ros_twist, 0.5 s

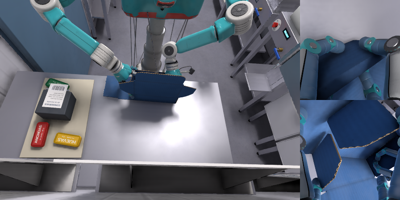R 466 -150 956, 6 58 -81, 13 80 58, 126, tips 0 -72 123, 75 0 122, 0 73 123, -77 0 121. L 520 48 933, 67 18 -72, 59 46 66, 21, tips 0 25 122, 19 0 120, 0 -9 115, -6 0 120. Base. Camera 905 -158 1649, -44 10 -89, 6 99 8

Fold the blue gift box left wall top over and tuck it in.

right_twist: {linear: {x: -0.026, y: -0.005, z: 0.000}, angular: {x: 0.00, y: 0.00, z: 0.02}}
right_gripper: {position: 0.126}
right_thumb: {thumb_x: 0.000, thumb_y: 0.000, thumb_z: 0.000}
right_index: {index_x: 0.000, index_y: 0.000, index_z: 0.000}
right_middle: {middle_x: 0.000, middle_y: 0.000, middle_z: 0.000}
right_ring: {ring_x: 0.000, ring_y: 0.000, ring_z: 0.000}
left_twist: {linear: {x: -0.036, y: -0.006, z: 0.025}, angular: {x: 0.00, y: 0.00, z: 0.02}}
left_gripper: {position: 0.008}
left_thumb: {thumb_x: 0.000, thumb_y: 0.003, thumb_z: 0.000}
left_index: {index_x: 0.003, index_y: 0.000, index_z: 0.001}
left_middle: {middle_x: 0.000, middle_y: 0.000, middle_z: 0.000}
left_ring: {ring_x: 0.000, ring_y: 0.000, ring_z: 0.000}
cmd_vel: {linear: {x: 0.000, y: 0.000}, angular: {z: 0.000}}
